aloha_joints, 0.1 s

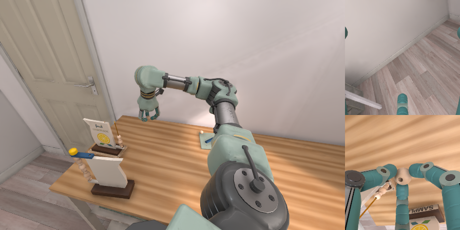R joints 101 72 -87 108 118 -116 -76, 481 -462 1003, 27 -18 -94, -80 50 -33, 20, tips 0 -17 147, 16 9 146, -16 9 146. L joints 4 71 62 133 -137 106 -95, 379 487 1233, 97 4 -25, 6 -100 4, 142, tips 0 82 147, 71 -41 147, -71 -41 147. Torso joints 316. Base. Head -56 33. Camera 73 -74 1371, 47 -70 -54, -83 -56 0
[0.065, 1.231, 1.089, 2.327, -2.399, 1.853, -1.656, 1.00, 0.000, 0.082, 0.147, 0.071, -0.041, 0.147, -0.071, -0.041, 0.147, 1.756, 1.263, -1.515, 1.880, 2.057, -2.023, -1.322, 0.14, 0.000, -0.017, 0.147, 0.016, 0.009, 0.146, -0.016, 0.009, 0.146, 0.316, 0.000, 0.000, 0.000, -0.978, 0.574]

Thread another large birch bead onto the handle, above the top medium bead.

[0.064, 1.228, 1.090, 2.328, -2.400, 1.854, -1.657, 1.00, 0.000, 0.082, 0.147, 0.071, -0.041, 0.147, -0.071, -0.041, 0.147, 1.789, 1.092, -1.504, 1.780, 2.108, -2.065, -1.310, 0.04, 0.000, -0.014, 0.145, 0.012, 0.007, 0.144, -0.012, 0.007, 0.144, 0.317, 0.000, 0.000, 0.000, -0.978, 0.575]
